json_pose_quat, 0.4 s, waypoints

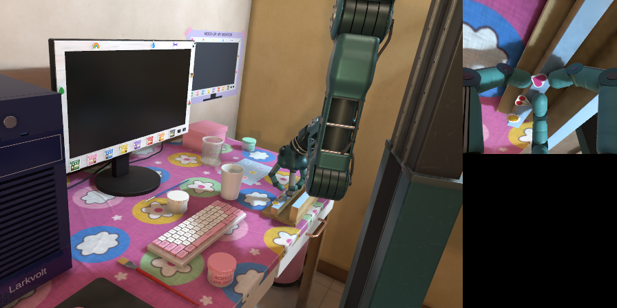R 149 -245 41, -2 1 -100, -93 36 2, 24, tips 0 -20 136, 17 10 136, -18 10 136. Base. Camera 188 798 548, 14 -92 -36, -98 -19 11
{"arm": {"position": [0.149, -0.245, 0.041], "rotation": [0.005, 0.566, -0.825, -0.009], "gripper": 0.024, "thumb": [0.000, -0.020, 0.136], "index": [0.017, 0.010, 0.136], "middle": [-0.018, 0.010, 0.136]}, "base": [0.000, 0.000, 0.000]}

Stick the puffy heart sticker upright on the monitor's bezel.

{"arm": {"position": [0.149, -0.245, 0.033], "gripper": 0.025, "thumb": [0.000, -0.021, 0.137]}, "base": [0.000, 0.000, -0.001]}
